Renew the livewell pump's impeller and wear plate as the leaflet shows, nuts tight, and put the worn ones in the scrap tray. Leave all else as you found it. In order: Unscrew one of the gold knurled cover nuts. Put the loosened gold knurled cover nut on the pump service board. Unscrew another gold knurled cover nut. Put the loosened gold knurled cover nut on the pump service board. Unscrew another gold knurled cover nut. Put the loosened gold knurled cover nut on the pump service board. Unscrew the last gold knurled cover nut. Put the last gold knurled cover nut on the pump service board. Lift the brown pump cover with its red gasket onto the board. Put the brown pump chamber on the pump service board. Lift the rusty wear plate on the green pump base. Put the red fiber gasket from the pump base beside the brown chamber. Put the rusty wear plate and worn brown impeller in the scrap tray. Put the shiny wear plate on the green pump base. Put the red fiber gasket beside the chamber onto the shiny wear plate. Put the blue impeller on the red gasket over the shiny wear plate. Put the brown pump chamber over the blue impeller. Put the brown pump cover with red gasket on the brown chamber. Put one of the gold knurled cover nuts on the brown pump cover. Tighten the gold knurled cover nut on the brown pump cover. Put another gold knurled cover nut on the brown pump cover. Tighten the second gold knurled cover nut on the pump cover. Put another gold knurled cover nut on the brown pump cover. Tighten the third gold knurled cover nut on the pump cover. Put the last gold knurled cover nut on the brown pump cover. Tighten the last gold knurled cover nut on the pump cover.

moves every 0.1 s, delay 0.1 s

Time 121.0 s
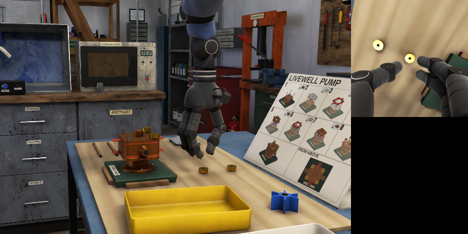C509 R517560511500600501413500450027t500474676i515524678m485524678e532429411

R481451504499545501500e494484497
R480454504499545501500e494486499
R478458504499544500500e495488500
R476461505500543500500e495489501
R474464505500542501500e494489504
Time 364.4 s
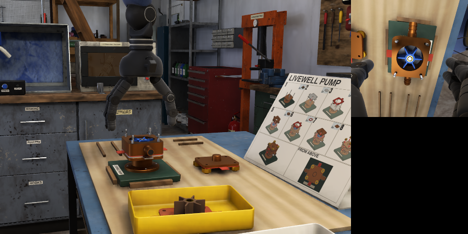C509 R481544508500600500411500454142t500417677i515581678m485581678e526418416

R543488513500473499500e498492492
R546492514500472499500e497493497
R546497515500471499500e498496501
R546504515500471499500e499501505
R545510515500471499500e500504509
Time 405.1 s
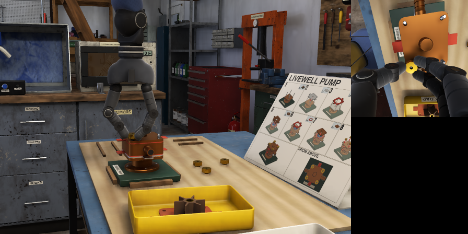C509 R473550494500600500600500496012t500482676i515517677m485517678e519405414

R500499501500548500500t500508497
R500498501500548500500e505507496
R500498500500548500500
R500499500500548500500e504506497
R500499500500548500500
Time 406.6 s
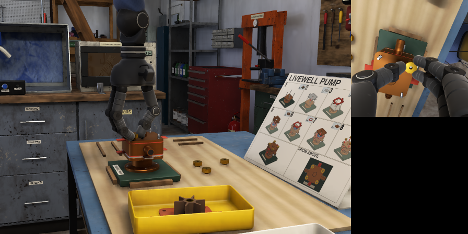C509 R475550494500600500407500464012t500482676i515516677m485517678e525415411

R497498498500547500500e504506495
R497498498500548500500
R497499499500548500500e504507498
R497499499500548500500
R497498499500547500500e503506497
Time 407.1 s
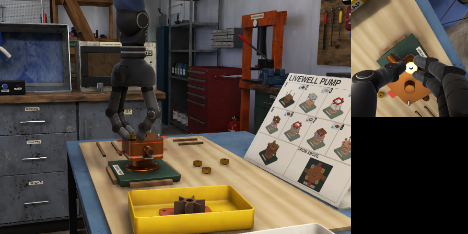C509 R474550493500600500414500551012t500482676i515516677m485517678e527418410

R497498500500547500500
R496498500500548500500e503507498
R497499500500548500500e503506498
R497499501500548500500
R497498501500547500500e504507498
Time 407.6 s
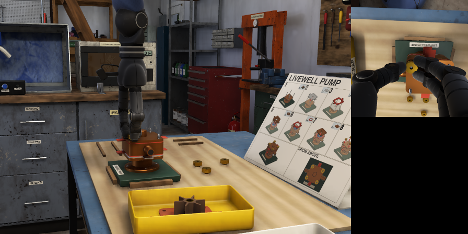C509 R474550493500600500487500599012t500482676i515517677m485517678e528421410

R497498501500548500500
R497498501500547500500e503506497
R498498501500531500500
R498498501500512500500
hold
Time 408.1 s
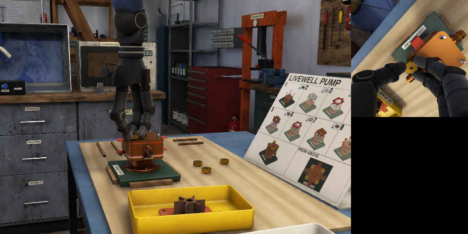C509 R473550493500600500549500587012t500482676i515517678m485517678e529423410

hold
Rt500504498i500498499m500497499
R499498501500497500500t500501500i500499500m500499500
R499498501500480500500t500499500i500501500m500501500
R499499500500462500500t500498500i500503500m500503500e499496498
R499499500500454500500t500497500i500504500m500505500
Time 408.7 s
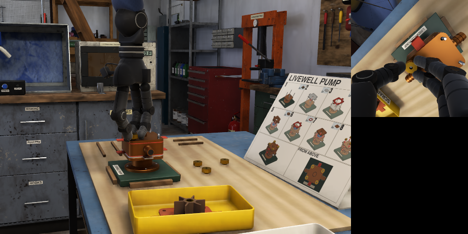C509 R473550493500600500530500595015t500480677i515518678m485518678e529422410

R499499500500452499500t500494500i500506500m500507500e498496499
R500499500500452500500t500494499m500506500
R500499501500453500500m500503500e498496497
R500499501500452500500t500499500
R499499500500452500500e497496500
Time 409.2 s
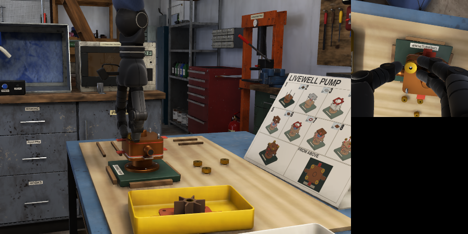C509 R474550493500600500444500583028t500474676i515524678m485525678e528419410

R499498501500453500500
R499498501500452499500
R499499501500452499500e498496501
R499499501499453500500
R499499501499452500500e497495501
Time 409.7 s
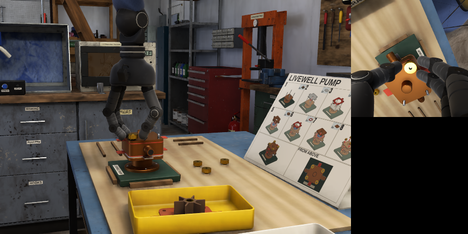C509 R474550493500600500400500507028t500474677i515524678m485525678e526416411

R499499501500452500500
R498499501500453500500e498495499
R498499501500453500500
R498499502500452499500e498494500
R498499502500452500500
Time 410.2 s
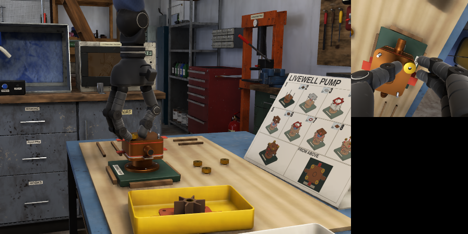C509 R474550494500600500433500426028t500474677i515524678m485525678e524412412

R498498501500452500500e498495498
R498499501500452500500
R498499501500452500500e497495500
R498499501500452500500
R498498500500453500500
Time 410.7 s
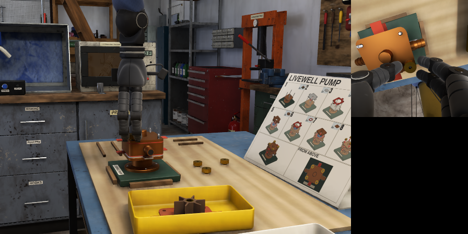C509 R474550494500600500518500402028t500474677i515524678m485525678e522409413

R498499499500453500500e497495500
R498499500500452500500
R498499500500452499500
R498499500500452500500e497495500
R498498500500452500500
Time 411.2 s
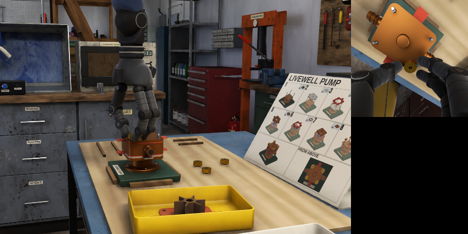C509 R473550494500600500588500453028t500474677i515524678m485525678e520406414

R498498500500452500500
R498499499500452500500e497496499
R499499499500453500500
R498499500500454500500
R499499500500469500500e497497500
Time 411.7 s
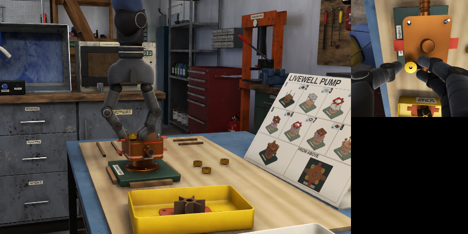C509 R473550493500600500591500541028t500474677i515524678m485525678e518403414

R499499500500487500500
hold
hold
Rt500502500i500498500m500498500
Rt500505500i500496500m500490500
Ri500496500m500496500
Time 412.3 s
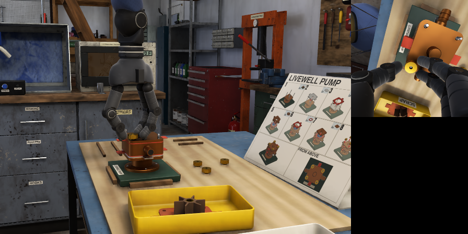C509 R473550493499600500581500558026t500475677i515523678m485524678e517402414

Rt500505500i500496500m500495500
Rt500505500i500496500m500496500
R499499501500504499500i500496500
R499499501500520499500t500501499i500501500m500499499
R498499501500538500500t500504498i500499499m500498499
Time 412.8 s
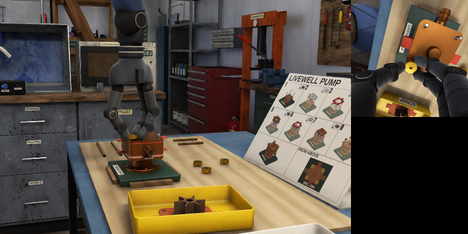C509 R473550493500600500585500553015t500481677i515518678m485517678e517402414

R499499502500546500500t500507497i500497499m500496498e506508498
R499499502500548500500t500507497i500495498m500495498
R499499502500548500500t500508497i500496499e505507498
R499499501500548500500
R500498501500547500500m500496499e504507497
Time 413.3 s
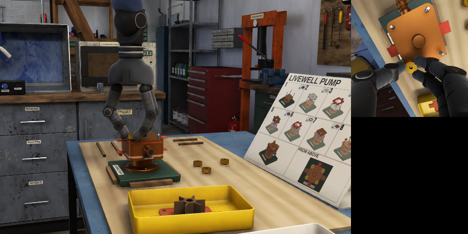C509 R473550494500600500595500469012t500482676i515517677m485516677e520406414

R500498501500547500500
R500498501500548499500e505507497
R500499500500548499500
R500499500500548500500e505507496
R500499500500548500500
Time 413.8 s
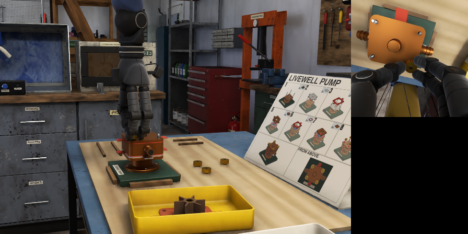C509 R474550494500600500534500406012t500482676i515517677m485516678e522409413

R500499499500547500500e504507496
R500498499500548500500
R499498499500548499500
R499499498500548499500e504506497
R499499498500547500500
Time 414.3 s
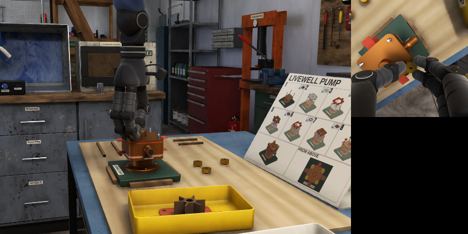C509 R474550494500600500446500416012t500482676i515517677m485516678e524413412

R498499498500547500500e504507496
R498499498500548500500
R498498498500548500500e504507497
R498499498500548500500
R497499499500548500500e504506497
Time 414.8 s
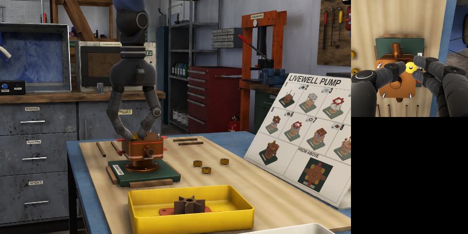C509 R475550494500600500401500490012t500482676i515517677m485517678e526416411

R497499499500548500500
R497499499500547500500e504507497
R497499499500547501500
R496498499500547501500e503506497
R496499500500548500500e502505499
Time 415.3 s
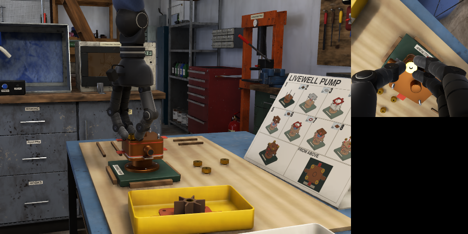C509 R474550493500600500430500572012t500482676i515517677m485516678e528419410

R496499500500548500500e503506498
R496498500500548500500e504507497
R497499501500548500500e504508499
R497499501500548500500
R497498501500547500500e503507498
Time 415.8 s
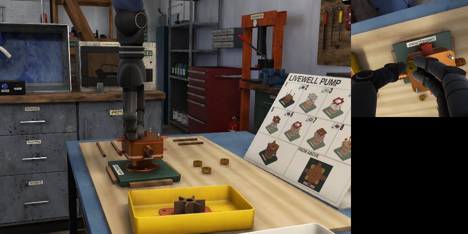C509 R474550493500600500515500599012t500482676i515517677m485517678e529422410

R497498501500531500500
R498498501500512500500
hold
hold
Rt500504499i500498499m500497499
R498499501500496500500t500501500i500499500m500499500
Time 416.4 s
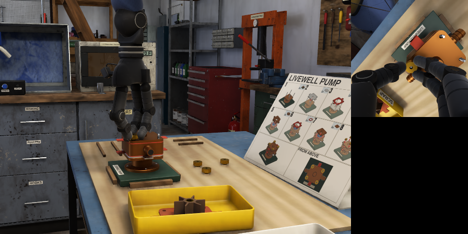C509 R473550493500600500550500587012t500482676i515517677m485517678e529423410

R498499501500480500500t500499500i500501500m500501500
R499499500500462500500t500498500i500503500m500503500e499496497
R499499500500454500500t500496500i500504500m500504500
R499498500500453500500t500495500i500505500m500506500
R499499500500452500500t500495500i500504500m500506500e497496499
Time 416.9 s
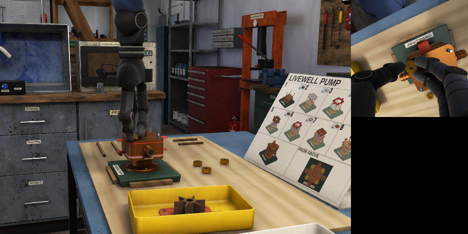C509 R473550493500600500495500600019t500478677i515520678m485520678e529421410

R500499501500452499500m500504500
R500499501499453499500i500502500
R500499501499453500500e499496499
R499499501500452500500
R499498500500452500500m500499500e498495498
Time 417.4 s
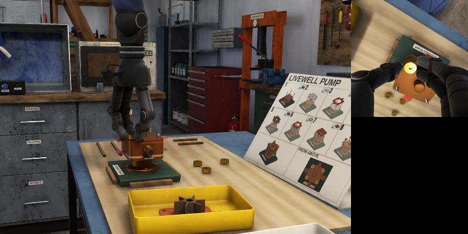C509 R474550493500600500419500558028t500474677i515524678m485525678e527418410

R499499500500453500500
R499499501500453500500e497496500
R499499502500453500500
R499498502500452499500
R499499501500452499500e497495501
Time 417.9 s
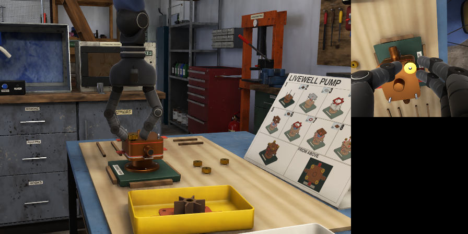C509 R474550494500600500404500473027t500474677i515524678m485524678e526415411

R498499501500452500500
R498498501499453500500e498495500
R498499501500453500500
R498499501500453500500e497495501
R498499501500453500500
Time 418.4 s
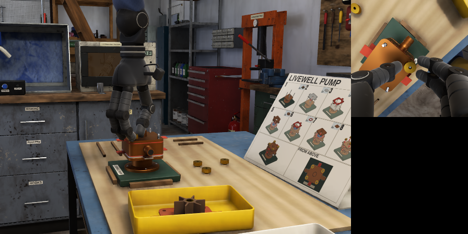C509 R474550494500600500462500408027t500474677i515524678m485524678e524411412

R497499501500452499500e497495501
R498499501500452499500
R498498501500452500500e497495500
R498499500500453500500
R498499500500453500500e497495499
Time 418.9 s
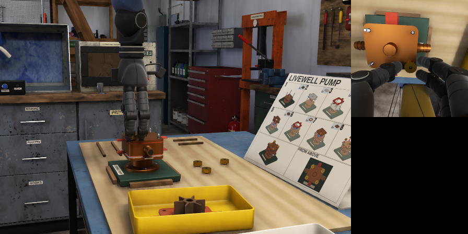C509 R474550494500600500549500413027t500474677i515524678m485524678e521408413

R498499499499453500500
R498498500500452500500
R498499500500452500500e497495499
R498499500500453500500
R498499500500453500500
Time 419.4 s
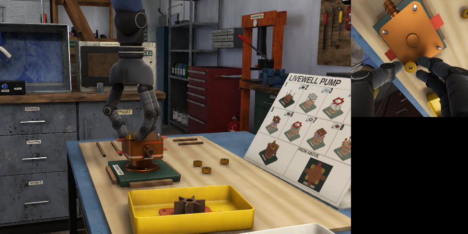C509 R473550494500600500599500485027t500474677i515524678m485524678e519404414

R498499500500459500500e498496500
R499499500500476500500
hold
hold
Rt500502500m500498500
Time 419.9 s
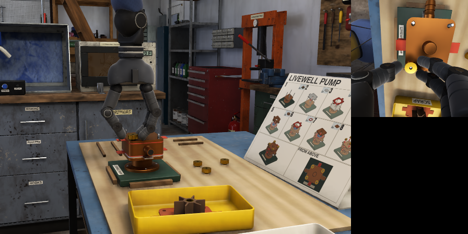C509 R473550493499600500595500532027t500474677i515524678m485524678e518403414

Rt500505500i500496500m500495500
hold
Rt500505500m500495500
Rt500505500i500496500m500495500
R498499500500503499500i500496500
